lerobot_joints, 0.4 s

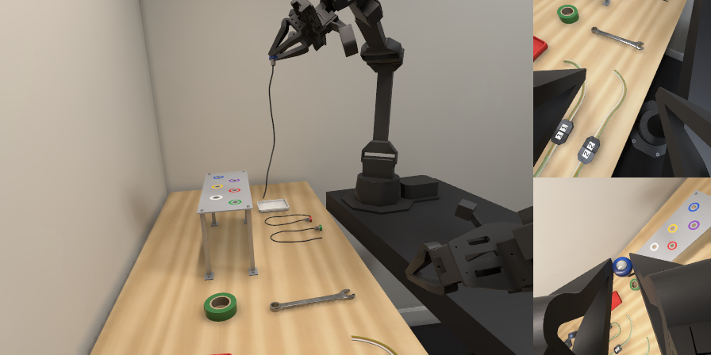R joints 48 -9 73 -42 84 -98, 406 -291 472, 77 -13 -62, -47 -77 -42, 16. L joints 42 -7 126 59 28 93, 316 131 190, 22 -74 -64, -98 -18 -13, 66. Camera 589 467 443, -18 -94 -29, -98 21 -5
{"right_j1.pos": 47.5, "right_j2.pos": -9.2, "right_j3.pos": 73.0, "right_j4.pos": -41.6, "right_j5.pos": 83.9, "right_j6.pos": -98.0, "right_grip.pos": 25, "left_j1.pos": 41.7, "left_j2.pos": -7.3, "left_j3.pos": 126.1, "left_j4.pos": 59.1, "left_j5.pos": 28.3, "left_j6.pos": 92.8, "left_grip.pos": 100}

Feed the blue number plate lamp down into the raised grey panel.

{"right_j1.pos": 40.2, "right_j2.pos": -10.0, "right_j3.pos": 72.4, "right_j4.pos": -40.3, "right_j5.pos": 78.4, "right_j6.pos": -119.4, "right_grip.pos": 18, "left_j1.pos": 41.7, "left_j2.pos": -7.3, "left_j3.pos": 126.1, "left_j4.pos": 59.1, "left_j5.pos": 28.3, "left_j6.pos": 92.8, "left_grip.pos": 100}
